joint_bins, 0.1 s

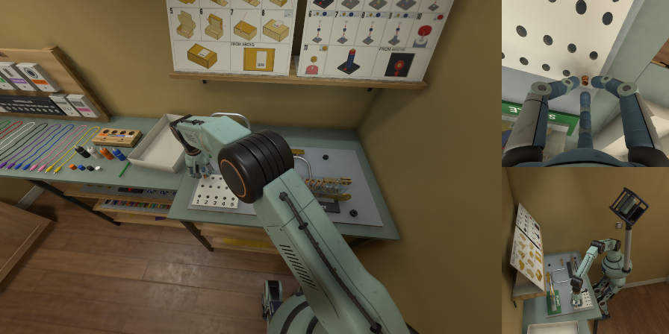R joints -45 52 60 -7 62 -30, 445 467 60, 1 0 -100, 20 98 1, 21, tips 0 -19 146, 16 9 146, -16 9 146. Torso joints 274. Base. Camera 46 217 665, 60 6 -80, 10 -100 0

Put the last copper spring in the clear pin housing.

128 130 128 128 126 128 21 128 128 128 128 128 128 128 128 128 128 128 128 128
